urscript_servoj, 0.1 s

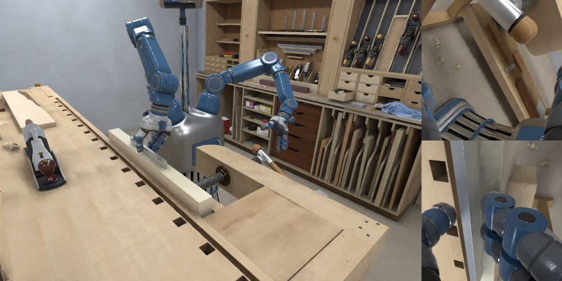R joints 15 18 -6 102 -40 54 -87, 424 -434 986, 0 -28 -96, 3 96 -28, 21, tips 0 -43 116, 15 0 115, -16 0 115. L joints 50 49 39 106 27 34 25, 504 137 904, 28 -84 -47, -42 -55 73, 115, tips 0 72 116, 15 -71 117, -15 -71 117. Torso joints 138. Camera 1182 -802 1360, -71 59 -39, 63 77 1
servoj([0.2596, 0.3094, -0.1121, 1.7809, -0.7041, 0.9382, -1.5109]) # right
rq_move(209) # right
set_thumb([0.000, -0.043, 0.116]) # right
set_index([0.015, 0.000, 0.115]) # right
set_middle([-0.016, 0.000, 0.115]) # right
servoj([0.8750, 0.8485, 0.6846, 1.8516, 0.4768, 0.5961, 0.4391]) # left
rq_move(0) # left
set_thumb([0.000, 0.072, 0.116]) # left
set_index([0.015, -0.071, 0.117]) # left
set_middle([-0.015, -0.071, 0.117]) # left
set_torso([0.138])

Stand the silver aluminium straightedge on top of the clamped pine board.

servoj([0.2510, 0.2794, -0.1019, 1.7541, -0.6857, 0.9939, -1.5379]) # right
rq_move(212) # right
set_thumb([0.000, -0.042, 0.116]) # right
set_index([0.015, 0.001, 0.116]) # right
set_middle([-0.015, 0.003, 0.117]) # right
set_thumb([0.000, 0.071, 0.116]) # left
